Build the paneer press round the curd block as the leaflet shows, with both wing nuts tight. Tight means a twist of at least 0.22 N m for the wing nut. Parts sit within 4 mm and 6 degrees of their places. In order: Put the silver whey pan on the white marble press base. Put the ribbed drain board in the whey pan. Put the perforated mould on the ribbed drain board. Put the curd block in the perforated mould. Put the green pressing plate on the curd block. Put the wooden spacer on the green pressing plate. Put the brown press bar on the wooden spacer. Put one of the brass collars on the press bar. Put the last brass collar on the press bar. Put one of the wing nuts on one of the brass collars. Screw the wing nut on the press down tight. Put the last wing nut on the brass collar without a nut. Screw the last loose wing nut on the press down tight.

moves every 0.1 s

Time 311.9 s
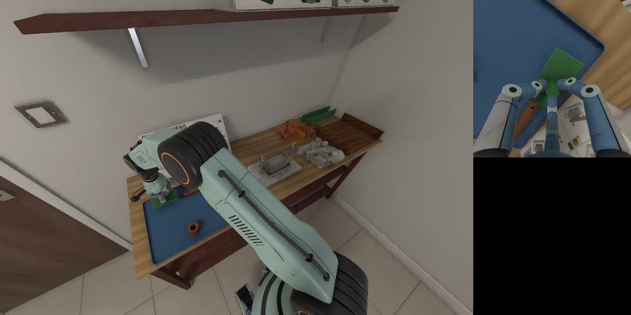C546 R421663345498600501451499587017t500484646i515508646m486508647e483557303

R550485527500500499500t500511495i486492492m515491492
R552487528t500512494i484491491m516490491
R552487529
R551487528
R551487529
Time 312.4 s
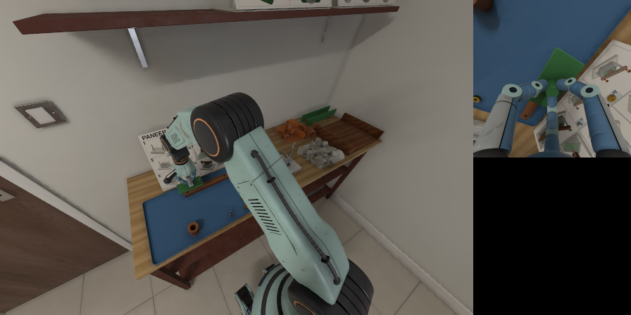C546 R450656360499600501451499587016t500484646i514508646m486508646e499545308

R552487529
R551487528
R551488528
R550488528
R550487528
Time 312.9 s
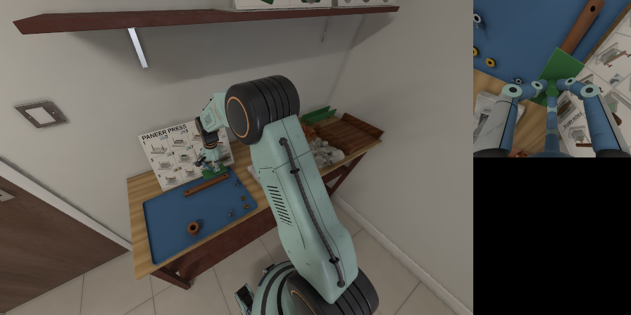C546 R478649376499600501450499587016t500484646i514508646m486508646e514539312

R551487529
R551487528
R551487528
R551487529
R551488529
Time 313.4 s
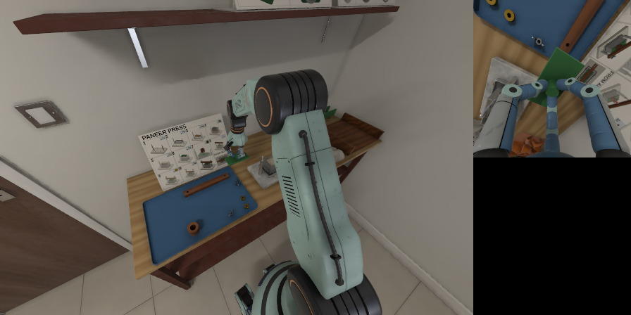C546 R506642392499600501450499587016t500484646i514508646m486508647e527538317

R551488528
R552488526
R554488522
R556489517
R556493505
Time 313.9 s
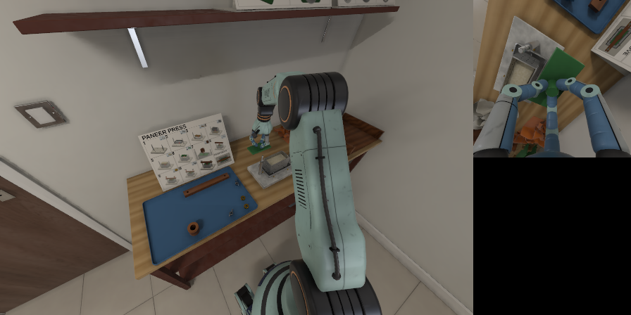C546 R536636404499600501450499587016t500484646i514508646m486508647e539540322

R557498494
R550509487
R539520486
R522524491
R509523496
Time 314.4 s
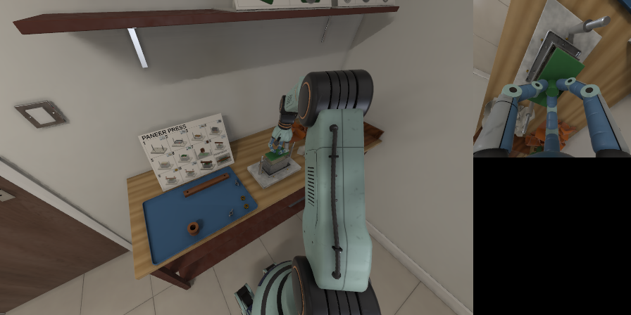C546 R557644398499600501450499587016t500484646i514508646m486508647e548539321

R501514499
R500505500
R500500500501500500500
hold
hold
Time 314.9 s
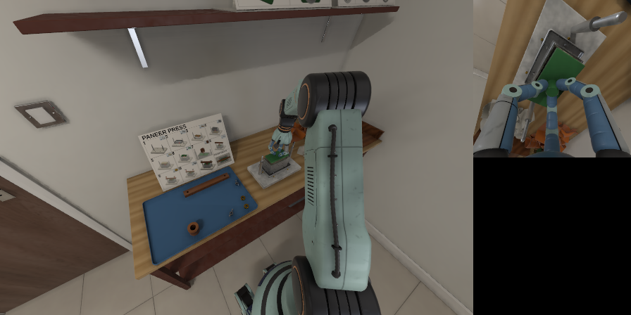C546 R557646398500600502450498587016t500484646i514508646m486508647e549540322

hold
R500500500501500500500
R500501500503500499500
R500501500504500499500
R500500499504500499500
R501500500505499499500
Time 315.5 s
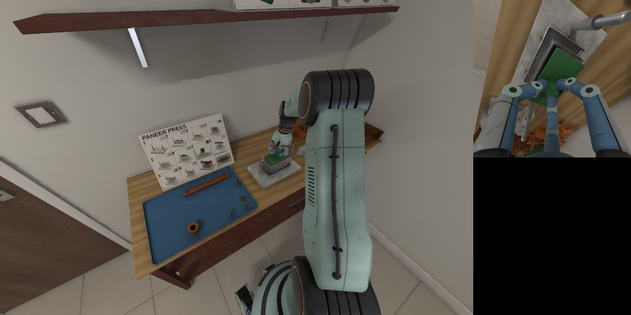C546 R558647398501600506450495587016t500484646i514508646m486508647e548538321

R501501500505499498500
R500502500
R500503500
R500504499501500500500
Ri484493491m517491490
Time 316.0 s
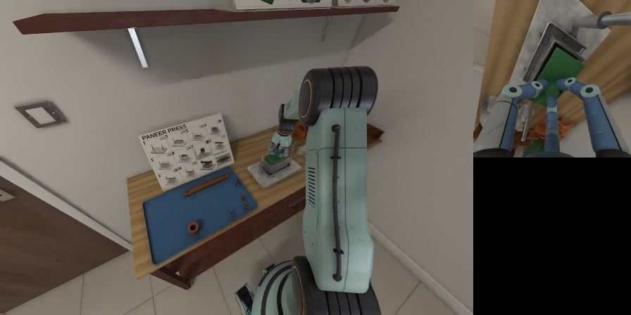C546 R558648398502599512450491586016t500484646i514508646m486508647e548537319

R499500498
R499500497
R500501498498500500500
R500501501496500501500
R500502502495500501500
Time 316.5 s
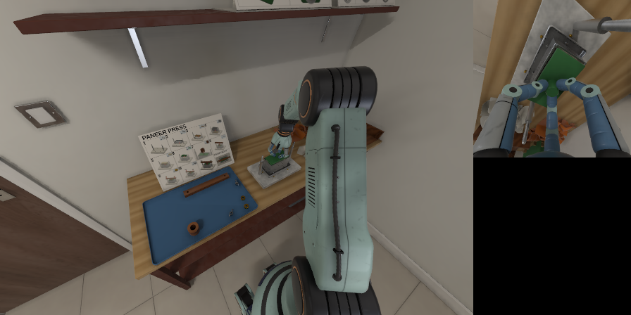C546 R558649398502600509450493586016t500484646i514508646m486508647e548537320

R501504502494500501500
R501504502495500501500
R500505501
R500505500
R500505500
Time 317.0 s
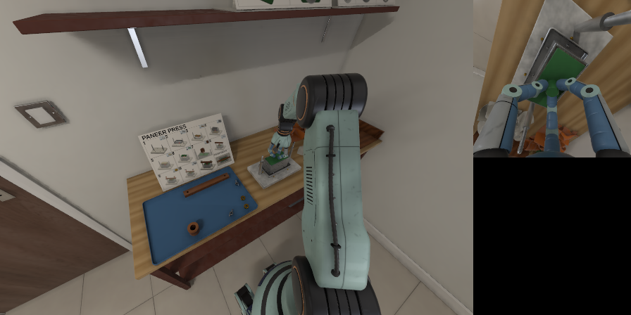C546 R558651398501600503450498586016t500484646i514508646m486508647e548541324

R500506500
R500506500
R500504500
R500500500
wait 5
Rm516491491
Rt500505498i492496497m508496497
Rt500499500i501500500m500500501
Rt500498500i502501500m498501500
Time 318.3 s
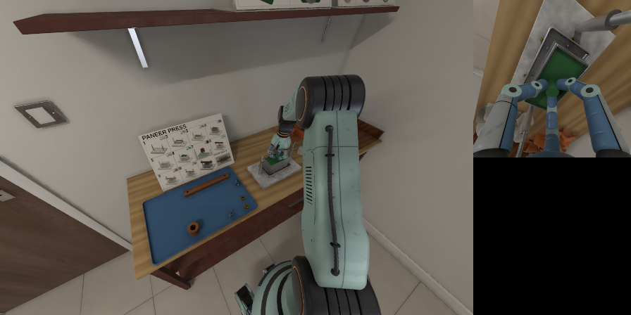C546 R558653398501600503450498586019t500483646i515508647m485509647e549542324

Rt500496500i504502500m497502500
Rm497502499
hold
Rt500498500i501501500m498501500
Ri501501500
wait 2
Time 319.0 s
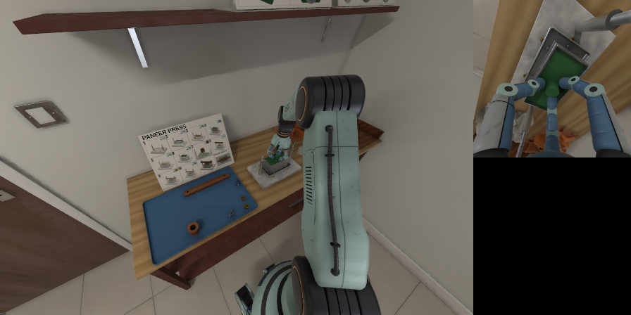C546 R558653398501600503450498586027t500478646i519511646m481511647e549542324

R500488499
R500476494t500499501
R499473477
R496479459t500499500
R489489448502500501500
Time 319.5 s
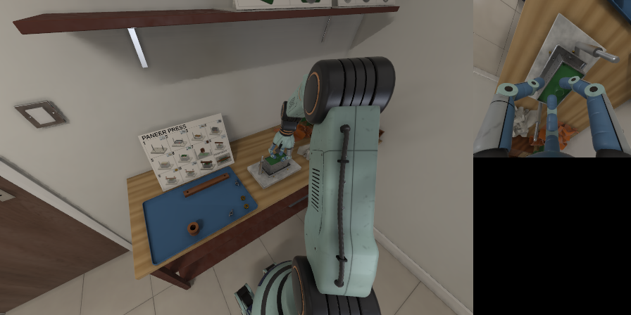C546 R556643386500600504450497586028t500477647i519511646m481511647e547532314

R480499444504500502500
R468504448508500503500
R458505455511500503500
R451505460512500504500
R449506464511500504500
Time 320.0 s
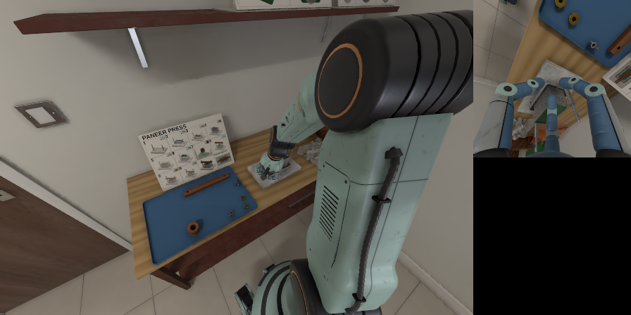C546 R538644363496598521450480584029t500477646i519511646m481511647e541519291

R449506466508500504500
R448506467504500505500
R448505468501500505500
R447505468498499504500
R445506467496499504500
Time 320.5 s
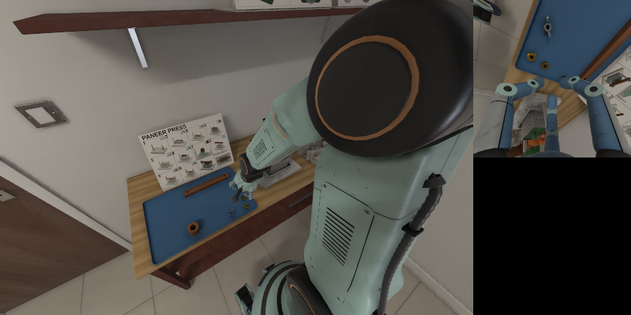C546 R506648342488595528452470583029t500477646i519511646m481511647e535516281

R445508467494500502500
R446510468492500500500
R445512469492499499500
R447514469491499497500
R448515469490500496500
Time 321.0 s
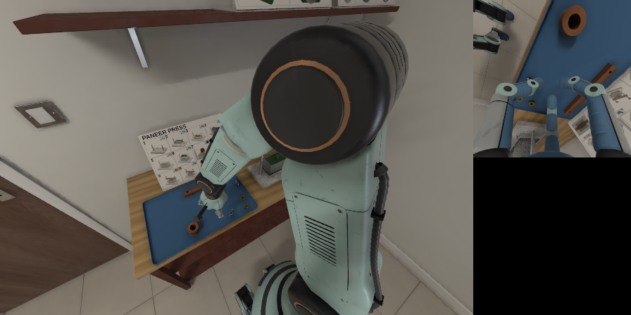C546 R477654324491599514451484586029t500477646i519511646m481511647e523519284

R449516471490500495500
R452515473491500495500
R462513478492500496500
R473509485494500497500
R486504493
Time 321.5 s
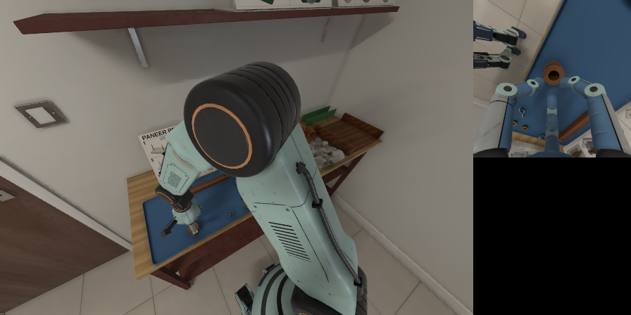C546 R458660312499600501451499587029t500477646i519511646m481511647e506528287

R495501499
hold
hold
hold
R500507500t500489500i510506500m490506500
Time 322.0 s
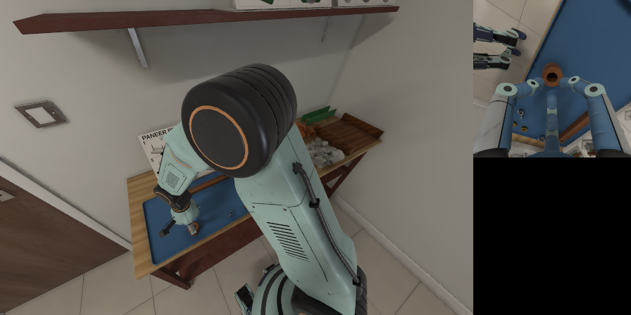C546 R457661312499600501451499587029t500477646i519511647m481511647e505528287

R499513500499500500500
R499515501t500491500
R499514501
R499516500
R499517500
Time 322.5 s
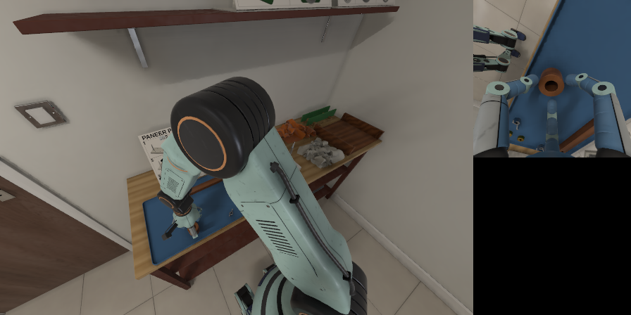C546 R457670312499600500451500587051t500467646i529517647m471517647e500533291

R500514500
R500511500
R500506500
hold
hold
Rt500505500i495497500m506497500
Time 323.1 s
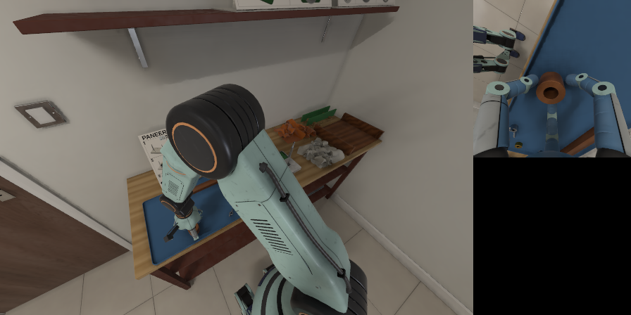C546 R457673312499600500451500587051t500467646i529517647m471517647e497536292

Rt500512500i490494500m511494500
Ri490494500m511494500
Rt500506500i495497500m506496499
Rt500503498i494497497m507496496
Rt500508496i489493494m512493493
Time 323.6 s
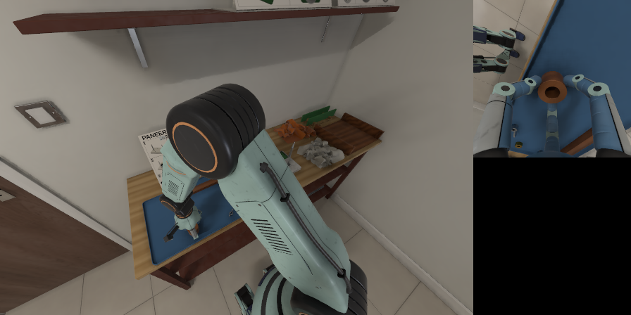C546 R457673312499600500451500587041t500472647i525514647m476514648e497536292

Rt500511495i485491492m515491492
hold
Ri486493494m514492494
hold
hold
hold
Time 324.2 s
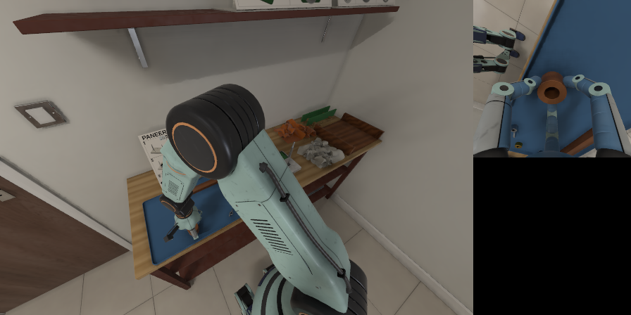C546 R457673312499600500451500587040t500472647i524514646m476514647e497536292

R500498500
R501490500
R505481502
R518477511
R531479519
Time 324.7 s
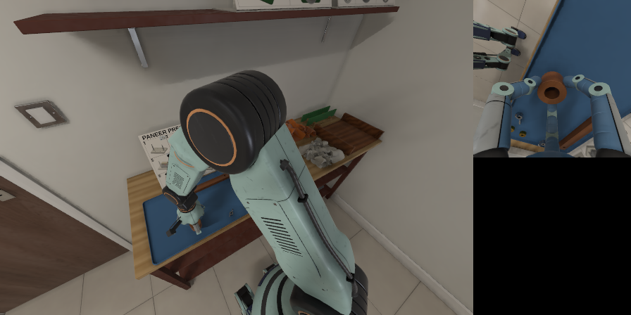C546 R460667314499600500451499587040t500472647i524514646m476514647e503531291

R541482525
R547484529
R548486530
R549486531
R549487531i487492494
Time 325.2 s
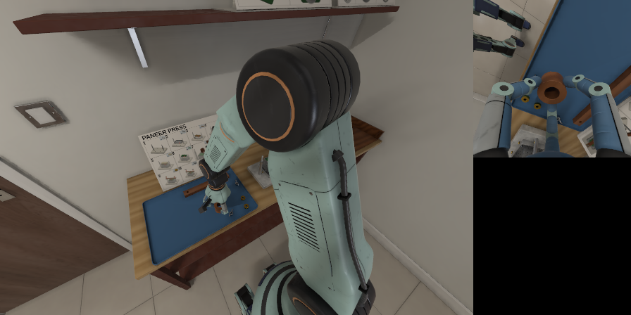C546 R488657331498600500451499587040t500472647i524514646m476514647e520524292

R550486531
R549486531
R548487530
R548487531
R549486532
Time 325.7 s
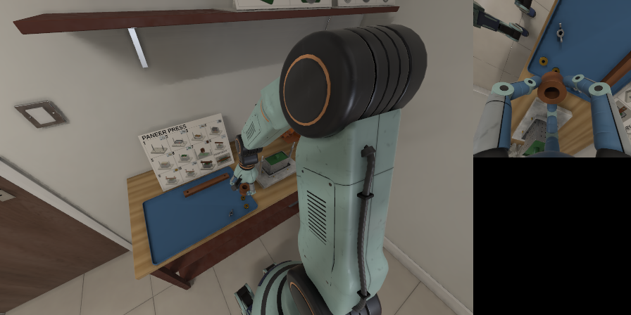C546 R515649348498600500451499587040t500472647i524514646m476514647e532521293

R549486532501501499500
R549486531
R550486532
R548487532
R547488535
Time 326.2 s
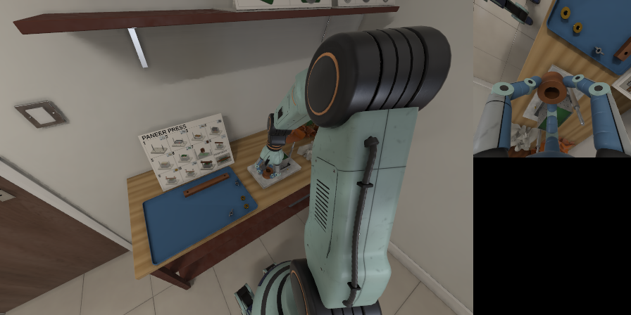C546 R542642365498600501452499587040t500472647i524514646m476514647e541522298

R544488539
R537490545
R529492550
R518496552
R507502549501500499500
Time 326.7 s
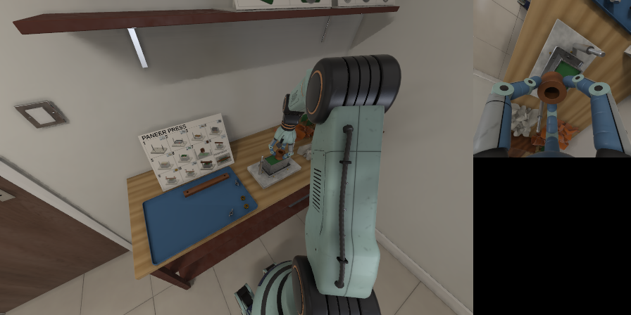C546 R557637391499600500451499587040t500472647i524514646m476513647e548531313

R502510534
R500516518
R500511506
hold
R499500500
